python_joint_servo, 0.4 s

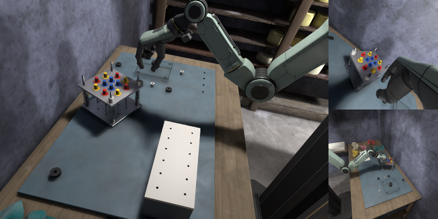R joints 11 23 108 9 -91 -10, 685 -61 1062, 7 1 -100, 100 4 7, 12, tips 20 34 149, 21 79 150, 8 52 90, -13 49 79. Torso joints 732. Base. Camera 547 664 1493, 5 -75 -66, -98 -17 12
arm.servo_j([0.186, 0.399, 1.886, 0.156, -1.583, -0.167])
arm.gripper.move(0.012)
arm.move_thumb(0.020, 0.034, 0.149)
arm.move_index(0.021, 0.079, 0.150)
arm.move_middle(0.008, 0.052, 0.090)
arm.move_ring(-0.013, 0.049, 0.079)
torso.move(0.732)
base.move(0.000, 0.000, 0.000)

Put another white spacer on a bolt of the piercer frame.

arm.servo_j([0.362, 0.325, 1.938, 0.209, -1.573, -0.237])
arm.move_thumb(0.019, 0.033, 0.149)
arm.move_index(0.020, 0.079, 0.151)
arm.move_ring(-0.013, 0.048, 0.080)
